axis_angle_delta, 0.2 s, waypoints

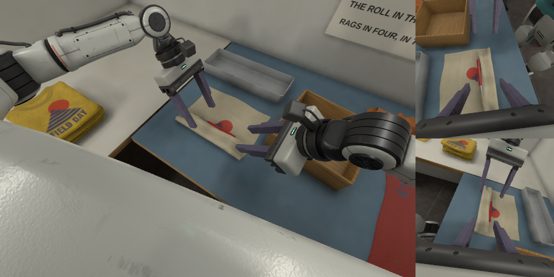R 405 25 105, 27 60 -75, 96 -22 18, 51. L 465 179 69, -10 -46 -88, -98 22 0, 86. Base. Head 22 58. Camera 134 26 509, 49 20 -85, 37 -93 0

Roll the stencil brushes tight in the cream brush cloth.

right position: 0.0 0.0 0.0
left position: -0.2 -0.4 -0.7
base: 0.0 0.0 0.0
